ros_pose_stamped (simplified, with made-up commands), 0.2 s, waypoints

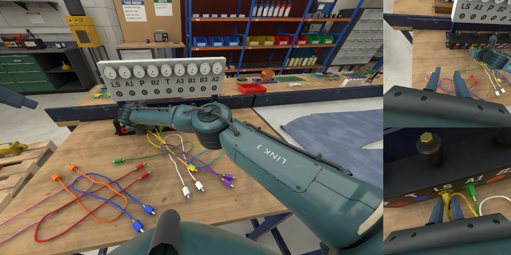R 625 131 46, 59 -5 -81, -5 -100 2, 18. L 455 363 303, 54 -15 -83, -26 -97 0, 32. Base. Camera 110 -14 455, 77 -11 -63, -15 -99 0
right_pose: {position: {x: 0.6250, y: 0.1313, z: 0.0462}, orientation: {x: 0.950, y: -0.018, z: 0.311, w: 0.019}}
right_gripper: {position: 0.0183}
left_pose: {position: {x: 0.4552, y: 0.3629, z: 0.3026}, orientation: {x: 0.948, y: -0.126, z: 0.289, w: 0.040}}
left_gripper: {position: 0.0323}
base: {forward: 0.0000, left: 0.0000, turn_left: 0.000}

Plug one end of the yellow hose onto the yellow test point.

right_pose: {position: {x: 0.6413, y: 0.1297, z: 0.0450}, orientation: {x: 0.944, y: -0.018, z: 0.330, w: 0.013}}
right_gripper: {position: 0.0003}
left_pose: {position: {x: 0.4584, y: 0.3638, z: 0.3005}, orientation: {x: 0.949, y: -0.125, z: 0.288, w: 0.041}}
base: {forward: 0.0002, left: 0.0000, turn_left: 0.000}
